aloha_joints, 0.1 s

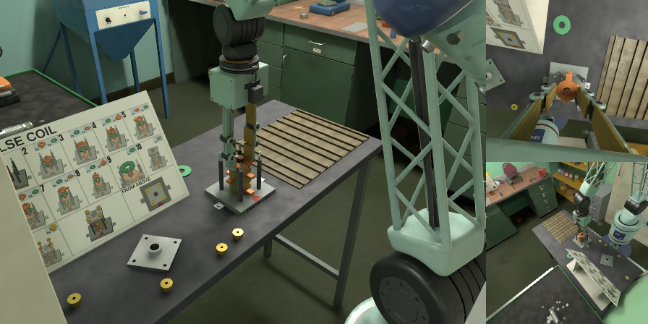R joints 26 17 124 0 39 -15, 534 -243 119, 0 0 -100, -19 -98 0, 57. Torso joints 16. Base. Camera 57 509 693, 44 -71 -55, -85 -53 0
[0.447, 0.297, 2.172, -0.006, 0.676, -0.255, 0.33, 0.016, 0.000, 0.000, 0.000]

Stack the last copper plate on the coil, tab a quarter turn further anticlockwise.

[0.448, 0.297, 2.174, -0.003, 0.673, -0.259, 0.41, 0.015, 0.000, 0.000, 0.000]
